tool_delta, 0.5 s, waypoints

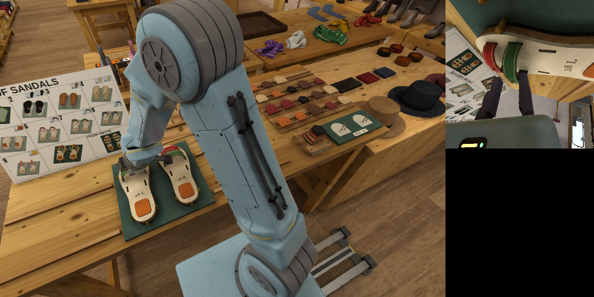R -283 556 375, -47 87 17, 40 38 -83, 30. Base. Camera 626, 0 77 64, 100 0 0

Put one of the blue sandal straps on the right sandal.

R504488471499501500506 B500500500
